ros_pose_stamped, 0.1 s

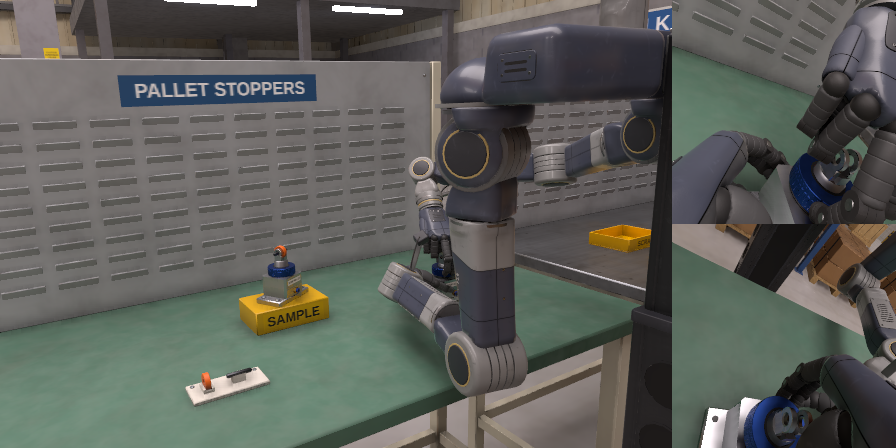R 473 -58 80, 0 -1 -100, -92 40 0, 51, tips 15 14 124, 23 81 125, 7 81 125, -10 43 56, -22 42 51. L 472 -39 37, 0 -91 -42, -100 0 0, 58, tips 15 -11 125, 24 -83 125, 6 -84 125, -10 -43 56, -22 -42 51. Base. Camera -445 729 455, 86 -47 -22, -48 -87 -4
right_pose: {position: {x: 0.4735, y: -0.0578, z: 0.0795}, orientation: {x: 0.550, y: -0.835, z: 0.005, w: 0.004}}
right_gripper: {position: 0.0515}
right_thumb: {thumb_x: 0.0145, thumb_y: 0.0143, thumb_z: 0.1240}
right_index: {index_x: 0.0232, index_y: 0.0810, index_z: 0.1251}
right_middle: {middle_x: 0.0066, middle_y: 0.0805, middle_z: 0.1249}
right_ring: {ring_x: -0.0104, ring_y: 0.0431, ring_z: 0.0556}
right_little: {little_x: -0.0221, little_y: 0.0423, little_z: 0.0507}
left_pose: {position: {x: 0.4721, y: -0.0385, z: 0.0372}, orientation: {x: 0.597, y: -0.596, z: 0.378, w: 0.381}}
left_gripper: {position: 0.0580}
left_thumb: {thumb_x: 0.0151, thumb_y: -0.0106, thumb_z: 0.1245}
left_index: {index_x: 0.0237, index_y: -0.0835, index_z: 0.1254}
left_middle: {middle_x: 0.0064, middle_y: -0.0837, middle_z: 0.1253}
left_ring: {ring_x: -0.0100, ring_y: -0.0431, ring_z: 0.0556}
left_little: {little_x: -0.0218, little_y: -0.0417, little_z: 0.0512}
base: {forward: 0.0000, left: 0.0000, turn_left: 0.000}

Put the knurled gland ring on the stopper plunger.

right_pose: {position: {x: 0.4737, y: -0.0575, z: 0.0780}, orientation: {x: 0.368, y: -0.930, z: 0.007, w: 0.003}}
right_gripper: {position: 0.0365}
right_thumb: {thumb_x: 0.0168, thumb_y: 0.0465, thumb_z: 0.1156}
right_index: {index_x: 0.0213, index_y: 0.0633, index_z: 0.1222}
right_middle: {middle_x: 0.0066, middle_y: 0.0645, middle_z: 0.1211}
right_ring: {ring_x: -0.0106, ring_y: 0.0433, ring_z: 0.0555}
right_little: {little_x: -0.0217, little_y: 0.0423, little_z: 0.0506}
left_pose: {position: {x: 0.4719, y: -0.0383, z: 0.0374}, orientation: {x: 0.598, y: -0.596, z: 0.378, w: 0.381}}
left_gripper: {position: 0.0432}
left_thumb: {thumb_x: 0.0170, thumb_y: -0.0425, thumb_z: 0.1177}
left_index: {index_x: 0.0225, index_y: -0.0657, index_z: 0.1234}
left_middle: {middle_x: 0.0054, middle_y: -0.0669, middle_z: 0.1214}
left_ring: {ring_x: -0.0101, ring_y: -0.0435, ring_z: 0.0554}
left_little: {little_x: -0.0213, little_y: -0.0415, little_z: 0.0514}
base: {forward: -0.0002, left: -0.0001, turn_left: 0.000}
